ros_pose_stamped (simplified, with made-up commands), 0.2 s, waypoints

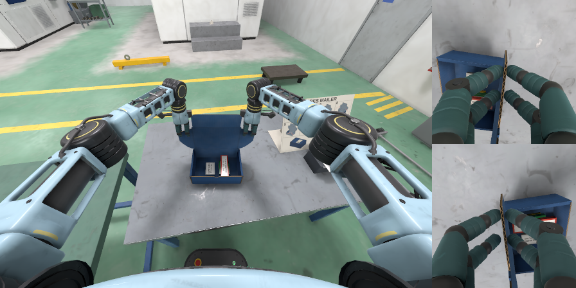R 619 -155 209, -2 0 -100, -99 14 2, 3, tips 19 -10 131, 19 9 132, -19 12 131, -19 -12 131. L 617 153 209, -2 1 -100, 99 15 -2, 1, tips 19 9 131, 19 -8 131, -19 -12 132, -19 8 131. Base. Head 0 50. Camera 132 0 705, 64 0 -77, 0 -100 0
right_pose: {position: {x: 0.6185, y: -0.1548, z: 0.2093}, orientation: {x: 0.657, y: -0.754, z: -0.007, w: 0.008}}
right_gripper: {position: 0.0031}
right_thumb: {thumb_x: 0.0186, thumb_y: -0.0101, thumb_z: 0.1310}
right_index: {index_x: 0.0186, index_y: 0.0092, index_z: 0.1315}
right_middle: {middle_x: -0.0186, middle_y: 0.0122, middle_z: 0.1312}
right_ring: {ring_x: -0.0186, ring_y: -0.0120, ring_z: 0.1311}
left_pose: {position: {x: 0.6166, y: 0.1528, z: 0.2087}, orientation: {x: -0.653, y: -0.757, z: 0.005, w: 0.011}}
left_gripper: {position: 0.0014}
left_thumb: {thumb_x: 0.0186, thumb_y: 0.0095, thumb_z: 0.1308}
left_index: {index_x: 0.0186, index_y: -0.0081, index_z: 0.1312}
left_middle: {middle_x: -0.0186, middle_y: -0.0121, middle_z: 0.1316}
left_ring: {ring_x: -0.0186, ring_y: 0.0077, ring_z: 0.1310}
base: {forward: 0.0000, left: 0.0000, turn_left: 0.000}
head: {pan: 0.001, tilt: 0.872}

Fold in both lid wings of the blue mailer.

right_pose: {position: {x: 0.6187, y: -0.1547, z: 0.2075}, orientation: {x: 0.657, y: -0.754, z: -0.007, w: 0.008}}
right_gripper: {position: 0.0000}
right_thumb: {thumb_x: 0.0186, thumb_y: -0.0082, thumb_z: 0.1311}
right_index: {index_x: 0.0186, index_y: 0.0048, index_z: 0.1315}
right_middle: {middle_x: -0.0186, middle_y: 0.0084, middle_z: 0.1312}
right_ring: {ring_x: -0.0186, ring_y: -0.0070, ring_z: 0.1311}
left_pose: {position: {x: 0.6168, y: 0.1527, z: 0.2067}, orientation: {x: -0.653, y: -0.757, z: 0.006, w: 0.012}}
left_gripper: {position: 0.0000}
left_thumb: {thumb_x: 0.0186, thumb_y: 0.0049, thumb_z: 0.1294}
left_index: {index_x: 0.0186, index_y: -0.0036, index_z: 0.1292}
left_middle: {middle_x: -0.0186, middle_y: -0.0046, middle_z: 0.1286}
left_ring: {ring_x: -0.0186, ring_y: 0.0032, ring_z: 0.1290}
